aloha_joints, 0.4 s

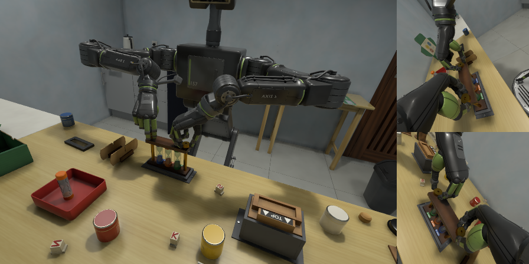R joints 96 42 -95 128 59 -69 66, 419 -65 132, 0 0 -100, 89 45 0, 17, tips 14 29 124, 24 60 125, 6 62 125, -10 43 56, -22 42 51. L joints 93 45 -93 110 104 -53 -19, 425 67 133, -2 -1 -100, -19 98 -1, 17, tips 18 -31 124, 23 -65 126, 6 -61 125, -10 -43 56, -22 -42 51. Torso joints 363. Base. Camera 912 279 466, -83 -29 -48, -37 93 7
[1.626, 0.787, -1.617, 1.913, 1.820, -0.930, -0.325, 0.18, 0.018, -0.031, 0.124, 0.023, -0.065, 0.126, 0.006, -0.061, 0.125, -0.010, -0.043, 0.056, -0.022, -0.042, 0.051, 1.668, 0.728, -1.651, 2.231, 1.030, -1.211, 1.154, 0.18, 0.014, 0.029, 0.124, 0.024, 0.060, 0.125, 0.006, 0.062, 0.125, -0.010, 0.043, 0.056, -0.022, 0.042, 0.051, 0.363, 0.000, 0.000, 0.000]

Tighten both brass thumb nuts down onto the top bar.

[1.540, 0.649, -1.497, 1.657, 2.102, -1.260, -1.009, 0.02, 0.016, -0.053, 0.116, 0.021, -0.048, 0.120, 0.006, -0.054, 0.122, -0.010, -0.044, 0.056, -0.022, -0.042, 0.051, 1.676, 0.531, -1.646, 2.211, 0.995, -1.635, 1.770, 0.02, 0.020, 0.056, 0.114, 0.021, 0.048, 0.121, 0.006, 0.052, 0.121, -0.011, 0.042, 0.056, -0.021, 0.041, 0.052, 0.362, 0.000, 0.000, 0.000]
